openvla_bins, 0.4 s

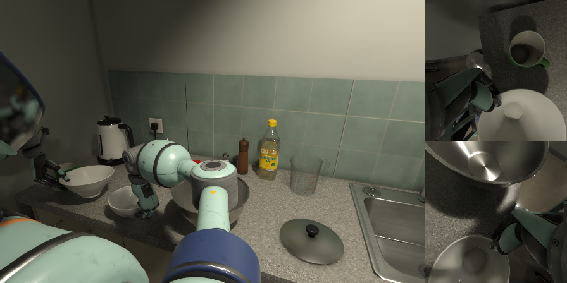R -241 231 813, -48 62 63, 65 73 -22, 4, tips 16 37 124, 21 57 125, 4 55 125, -12 52 122. L -562 149 903, 78 55 31, 62 -75 -22, 0, tips 15 -41 123, 21 -55 124, 5 -53 125, -12 -47 120. Camera 1478, 0 -93 -37

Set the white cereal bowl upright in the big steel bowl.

136 100 118 129 115 123 0 128 128 128 128 128 128 128 128 128 128 128 128 128 128 128 128 128 128 0 128 128 128 128 128 128 128 128 128 128 129 127
